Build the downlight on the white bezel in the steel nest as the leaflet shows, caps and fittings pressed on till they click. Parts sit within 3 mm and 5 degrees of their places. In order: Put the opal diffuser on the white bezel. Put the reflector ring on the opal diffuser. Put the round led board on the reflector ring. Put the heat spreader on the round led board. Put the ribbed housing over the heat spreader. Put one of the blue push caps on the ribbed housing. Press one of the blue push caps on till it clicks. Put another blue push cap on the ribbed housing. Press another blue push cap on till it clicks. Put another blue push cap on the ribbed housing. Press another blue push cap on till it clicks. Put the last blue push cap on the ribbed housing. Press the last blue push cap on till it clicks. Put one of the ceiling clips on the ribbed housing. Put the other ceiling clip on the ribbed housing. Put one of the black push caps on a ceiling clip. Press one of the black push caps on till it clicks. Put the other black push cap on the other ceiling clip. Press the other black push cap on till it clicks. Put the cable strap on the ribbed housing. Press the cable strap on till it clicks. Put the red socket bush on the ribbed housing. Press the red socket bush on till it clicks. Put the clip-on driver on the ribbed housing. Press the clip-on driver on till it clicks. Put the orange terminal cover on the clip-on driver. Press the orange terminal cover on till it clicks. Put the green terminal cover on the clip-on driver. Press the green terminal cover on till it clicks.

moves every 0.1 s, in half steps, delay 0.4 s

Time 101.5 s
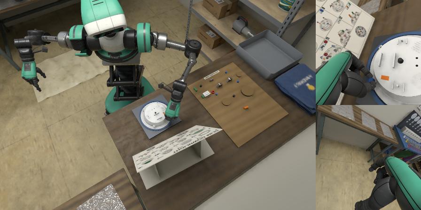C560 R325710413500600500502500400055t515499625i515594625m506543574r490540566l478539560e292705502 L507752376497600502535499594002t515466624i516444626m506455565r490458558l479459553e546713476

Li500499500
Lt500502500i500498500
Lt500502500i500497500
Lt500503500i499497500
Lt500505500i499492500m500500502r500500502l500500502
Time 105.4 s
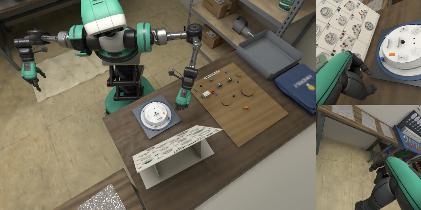C560 R325710413500600500502500400055t515499625i515594625m506543574r490540566l478539560e292704503 L528739391501600500536499593012t515472625i515434626m507457574r490460566l479461560e547692497

L597496550
L597496550500502500500
L596496552
L594498551
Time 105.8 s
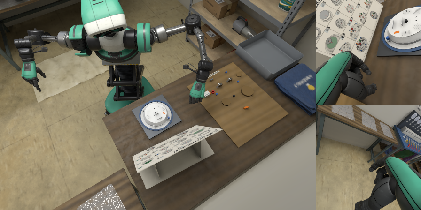C560 R325710413500600500502500400055t515499625i515594625m506543574r490540566l478539560e292704502 L548738402501600500537500593012t515472625i515434626m507457574r490460566l479461560e545687506

L595504549503502499500
L589516547
L574536538
L552552528
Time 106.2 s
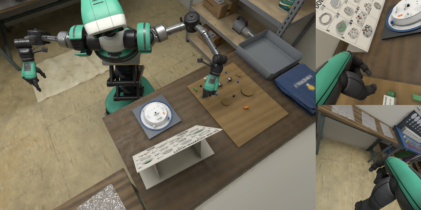C560 R325710413500600500502500400055t515499625i515594625m506543574r490540566l478539560e292705503 L568737412500600500538500593012t515472625i515434626m507457574r490460566l479461560e544688509

L526556515501502498500
L509548505
L500530500
L500514500
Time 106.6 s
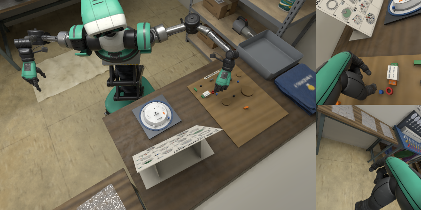C560 R325710413500600500502500400055t515499625i515594625m506543574r490540566l478539560e292705503 L584742421500600501538499592012t515472625i515434626m507457574r490460566l479461560e545691507

hold
hold
hold
L500508500
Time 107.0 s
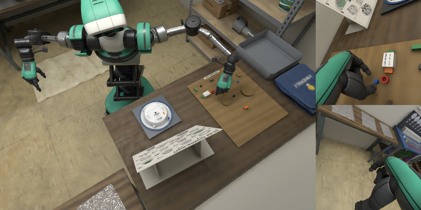C560 R325710413500600500502500400055t515499625i515594625m506543574r490540566l478539560e292704502 L587751422501600501539499592012t515472625i515434626m507457574r490460566l479461560e546692506

L501516498
L501520498
L501520498
L500518500
L500512500
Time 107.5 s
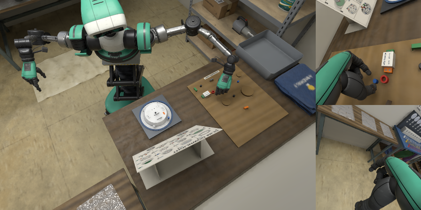C560 R325710413500600500502500400055t515499625i515594625m506543574r490540566l478539560e292704502 L587752423501600501539499592012t515472625i515434626m507457574r490460566l479461560e546693506

hold
L500502500
Lt500496500i500505500
Lt500494500i500507500
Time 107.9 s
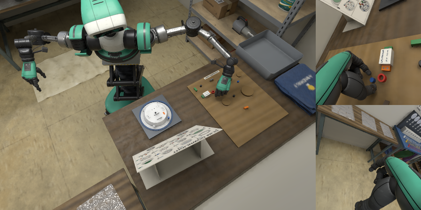C560 R325710413500600500502500400055t515499625i515594625m506543574r490540566l478539560e292704502 L587756422501600501539499592012t515472625i515434626m507457574r490460566l479461560e546693505

Li500507500
Lt500495500i501507500
Lt500495500i501507500
Lt500495500
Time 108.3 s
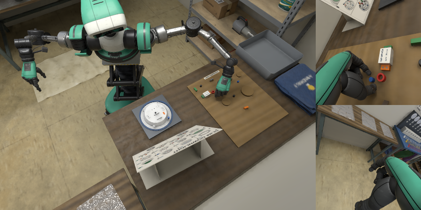C560 R325710413500600500502500400055t515499625i515594625m506543574r490540566l478539560e292704502 L587756422501600501539499592009t515471625i515436626m507457574r490460566l479461560e546693505

Lt500496499i501506498
Lt501492497i502509496m500500497r500500497l500500498
Ll501500497
Lt501488497i501511497m500500497r500500497
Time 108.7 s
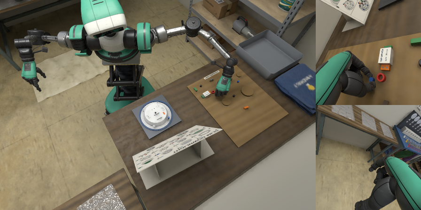C560 R325710413500600500502500400055t515499625i515594625m506543574r490540566l478539560e292704502 L587756422501600501539499592001t515466625i516442627m507457574r490460566l479461560e546693505

Lt501489497m500500497r500500497l501499497
Lm500500497r500500497
hold
L500498500m500500497r500499497l500500498
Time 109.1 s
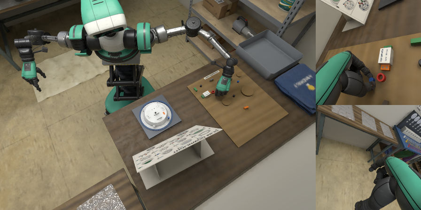C560 R325710413500600500502500400055t515499625i515594625m506543574r490540566l478539560e292704502 L587756422501600501539499592000t515466625i517444626m507457572r490460563l479461558e546693505

L500484500
L498468499
L491446495500504500500m500499498r500499499l500499499
L479434488500510500500
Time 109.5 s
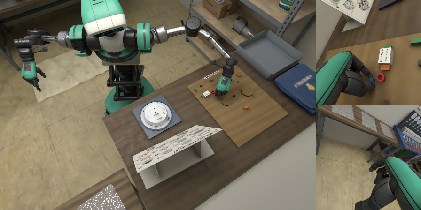C560 R325710413500600500502500400055t515499625i515594625m506543574r490540566l478539560e292704502 L587756422501600501539499592000t515465625i516443627m507457569r490460560l479460555e546693505

L452434473500518500500
L426446458500522500500m500500499r499499499l500499499
L406468447501526503500
L399484442501526503500
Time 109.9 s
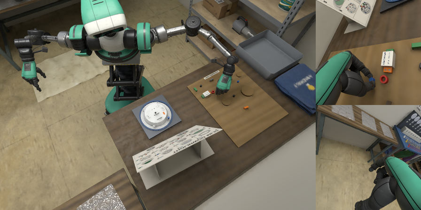C560 R325710413500600500502500400055t515499625i515594625m506543574r490540566l478539560e292704502 L586749421501600501541499591000t515465625i516443627m507456566r490459558l479460553e546692506

L397494442500526500500
L397494442500524500500
L397494444499524502500
L397496444499524502500
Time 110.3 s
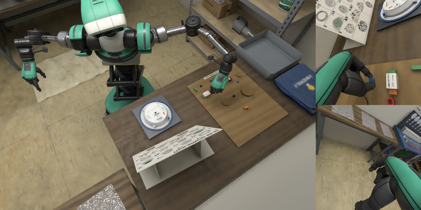C560 R325710413500600500502500400055t515499625i515594625m506543574r490540566l478539560e292704502 L570739413501600501555499583000t515465625i516443627m507456565r490458557l478459552e546693502

L397496442499526502500
L397496442500526500500
L397494442500524500500
L397494442500524500500
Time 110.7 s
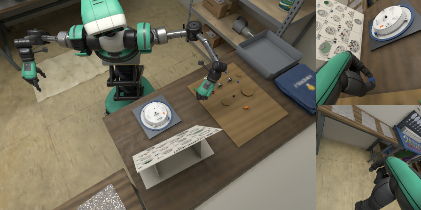C560 R325710413500600500502500400055t515499625i515594625m506543574r490540566l478539560e292704502 L549738401501600501569499573000t515465625i516443627m507456565r489458557l478459552e548697494

L397494442500524500500
L397494442500526500500
L397494442497524501500
L397496442497524501500
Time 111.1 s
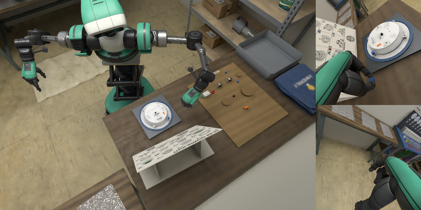C560 R325710413500600500502500400055t515499625i515594625m506543574r490540566l478539560e292704502 L528738388501600501580499559000t515465625i516443627m507456565r489458557l478459552e547706478

L399500444500524500500e453514410
L400506445500526500500
L415520452498526499500
L433536462498524499500
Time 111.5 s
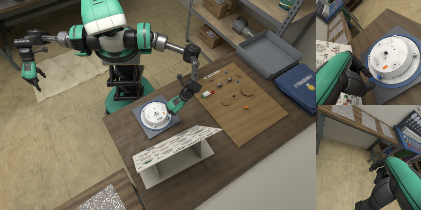C560 R325710413500600500502500400055t515499625i515594625m506543574r490540566l478539560e292704502 L507737376500600501590499544000t515465625i516443627m507456565r489458557l478459552e539714459

L462548476500518500500
L482546490499514502500
L497532497
L500516500
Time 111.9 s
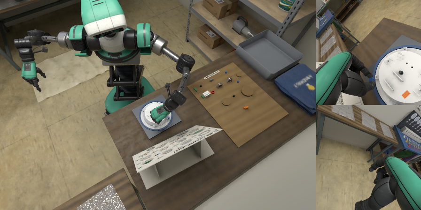C560 R325710412500600500502500400055t515499625i515594625m506543574r490540566l478539560e292705502 L488740366500600502596499527000t515465625i516443627m507456565r489458557l478459552e529716444

hold
hold
Lt502490497
hold
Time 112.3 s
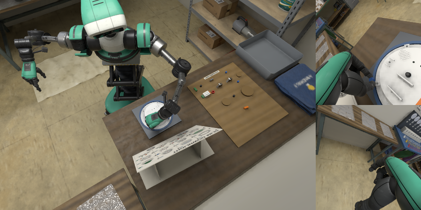C560 R325710413500600500502500400055t515499625i515594625m506543574r490540566l478539560e292705502 L484748363500600502598500519000t515465625i516443627m507456565r489458557l478459552e526719442

hold
L502502501
L504504501
L506504502501498498500
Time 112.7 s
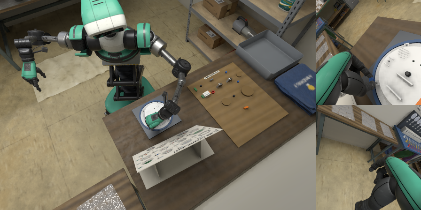C560 R325710413500600500502500400055t515499625i515594625m506543574r490540566l478539560e292705502 L484749363500600501598500519000t515465625i516443627m507456565r489458557l478459552e526719442

L506504502
L502504501
L500504500
L500504500
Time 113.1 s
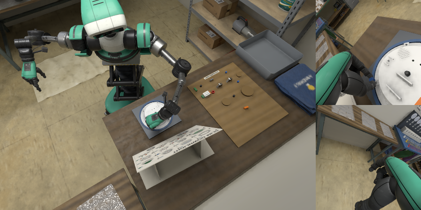C560 R325710413500600500502500400055t515499625i515594625m506543574r490540566l478539560e292705502 L484749363500600501598500519000t516465625i516443627m507456565r489458557l478459552e527719442

L502506501
hold
L500504500
L500504500
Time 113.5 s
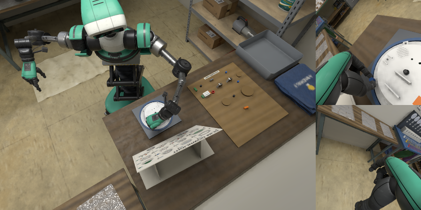C560 R325710413500600500502500400055t515499625i515594625m506543574r490540566l478539560e292705502 L485750364501600502598499520000t516465625i516443627m507456565r489458557l478459552e527720443

L500506500502500501500
L500504500
L500504500
hold
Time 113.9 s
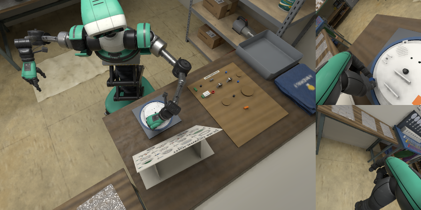C560 R325710413500600500502500400055t515499625i515594625m506543574r490540566l478539560e292705502 L485751364501600502598499520000t516465625i516443627m507456565r489458557l478459552e527720443

hold
hold
Lt500495499i501506498
Lt500499500i500501500
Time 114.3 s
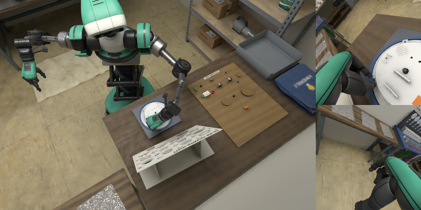C560 R325710413500600500502500400055t515499625i515594625m506543574r490540566l478539560e292705502 L485752364500600503598499520000t516465625i516443627m507456565r489458557l478459552e526720443

Lt500501500i500499500
Lt500501500i500498500
Lt500502499i500498499
Lt500502500i499496500
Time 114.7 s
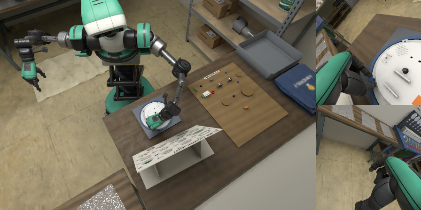C560 R325710413500600500502500400055t515499625i515594625m506543574r490540566l478539560e292705502 L485752364500600502598499520001t515466625i516443627m507456565r489458557l478459552e526720443

Lt500508499i498484499m500501504r500501502l500500502
Li498482498m500500506r500501504
Lt500504500i499489498m500500504l501503504
Lt500498500i500501499m500500502l500501503
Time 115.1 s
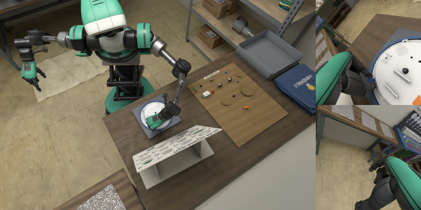C560 R325710413500600500502500400055t515499625i515594625m506543574r490540566l478539560e292705502 L485752364500600502598499520003t515468625i516444627m507456565r489458557l478459552e526720443

L499494502i501506500m499500502r500500502l500500503
L499486502r500500502l500500503
L500480500498500499500m500500502l501500502
L500478500496500501500m500500502r500500502
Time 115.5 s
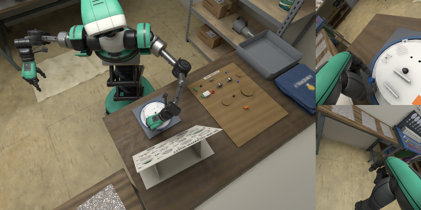C560 R325710413500600500502500400055t515499625i515594625m506543574r490540566l478539560e292705502 L485752364500600502598499520017t515474624i514429625m507456570r490459561l478460555e526720443

L506484502i500501500m500500502r500500502l501500501
L516490503m500500502
L525498502m500500502r500500502l500501501
L527500503r500501501
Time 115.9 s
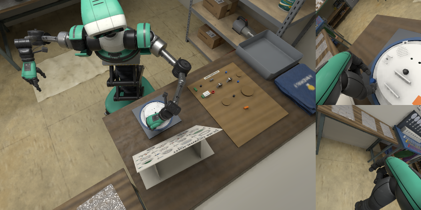C560 R325710413500600500502500400055t515499625i515594625m506543574r490540566l478539560e292705502 L485750364501600502598499520011t515471624i515434625m506457571r490459563l478460558e527719443

L518504502
L508506503
L502510501
L500512500e503498503
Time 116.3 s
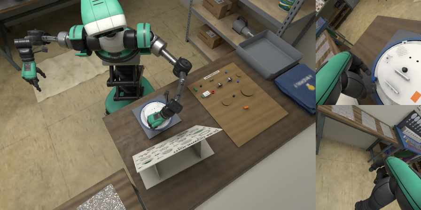C560 R325710413500600500502500400055t515499625i515594625m506543574r490540566l478539560e292705502 L488748364500600500598500520011t515471624i515435625m506457574r490459565l478461560e528719444

L500514500
L502516501
L502518501
hold
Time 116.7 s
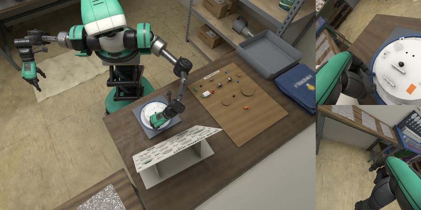C560 R325710413500600500502500400055t515499625i515594625m506543574r490540566l478539560e292705502 L490750364500600500598500520011t515471624i515435625m506457574r490460566l478461560e529719444

Li499499501
hold
hold
hold
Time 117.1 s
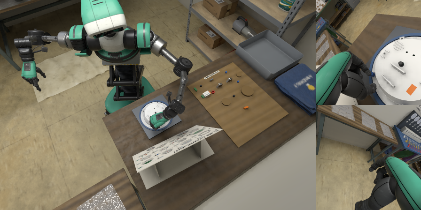C560 R325710413500600500502500400055t515499625i515594625m506543574r490540566l478539560e292705502 L490750364499600500598501520010t515471624i515436625m506457574r490460566l478461560e529719445

L504502501
L507486504i500497500
L516466514
L531448527t500501500
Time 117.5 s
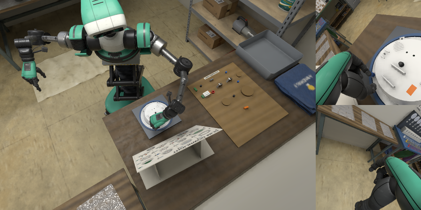C560 R325710413500600500502500400055t515499625i515594625m506543574r490540566l478539560e292705502 L490750364499600500598501520010t515471624i515437625m506457574r490460566l478461560e529719445

L555454550500494500500
L576472568500486500500
L593488580500478500500
L599494587502472501500
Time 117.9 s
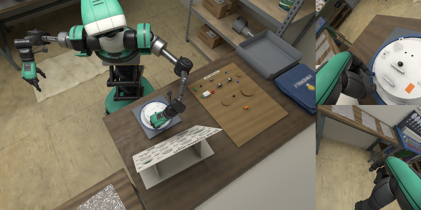C560 R325710412500600500502500400055t515499625i515594625m506543574r490540566l478539560e292705502 L492746366500600500598500520011t515471624i515434625m506457574r490460566l478461560e531717446

L601496587502468501500
L599498587502468501500
L599498587502468501500
L599498587502468501500e504416618
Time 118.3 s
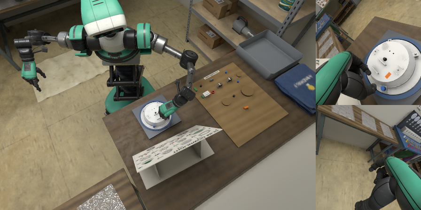C560 R325710413500600500502500400055t515499625i515594625m506543574r490540566l478539560e292705502 L508740380501600500595500531012t515472624i515434625m506457574r490460566l478461560e543713466

L601498587502468501500e491424607
L601498587502468501500e483442600
L601498587500468500500
L599496587500468500500
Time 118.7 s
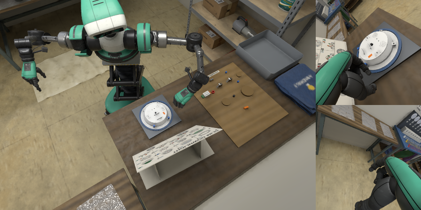C560 R325710413500600500502500400055t515499625i515594625m506543574r490540566l478539560e292705502 L529739398501600500586499552012t515472624i515434625m506457574r490460566l478461560e548698492

L599498587502468501500
L600498585502470501500
L600498585500470500500
L602498585500468500500
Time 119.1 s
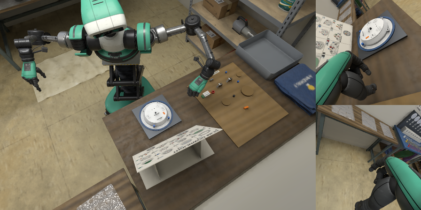C560 R325710413500600500502500400055t515499625i515594625m506543574r490540566l478539560e292704502 L549739416501600500572499570012t515472624i515434625m506457574r490460566l478461560e544687511

L601496587502468501500
L599496587503468499500
L600496585501468498500
L600498585501470498500e499520510
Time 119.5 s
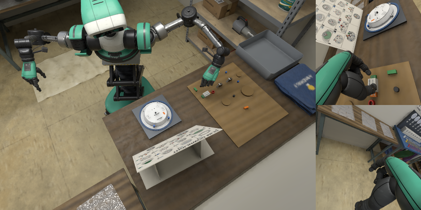C560 R325710413500600500502500400055t515499625i515594625m506543574r490540566l478539560e292705502 L570738433500600500554500584012t515472624i515434625m506457574r490460566l478461560e539684521

L598506584503470499500
L594516578503468499500
L574534563503468499500
L551552543501470498500
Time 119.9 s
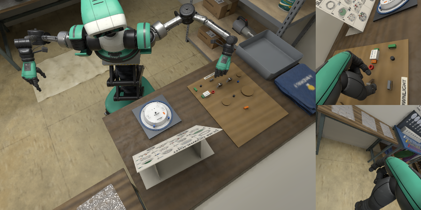C560 R325710413500600500502500400055t515499625i515594625m506543574r490540566l478539560e292705502 L591737451500600500534500594012t515472624i515434625m506457574r490460566l478461560e538686525

L525558521501476498500e499528515
L508550507500482500500e497526516
L502532501500490500500
L500516500
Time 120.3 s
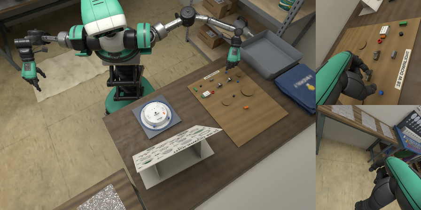C560 R325710413500600500502500400055t515499625i515594625m506543574r490540566l478539560e292705502 L608742467500600501512499599012t515472624i515434625m506457574r490460566l478461560e539690524

hold
L498500499501500498500
hold
hold
